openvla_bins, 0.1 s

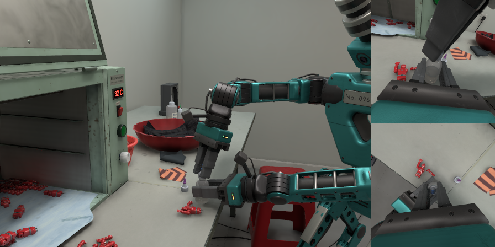R 44 127 833, -28 96 7, -52 -21 83, 22. L 39 175 849, -89 9 45, 43 -20 88, 34. Camera 1150, 1 -97 -23

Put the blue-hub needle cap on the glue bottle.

127 128 129 128 128 128 45 128 128 128 128 128 128 76
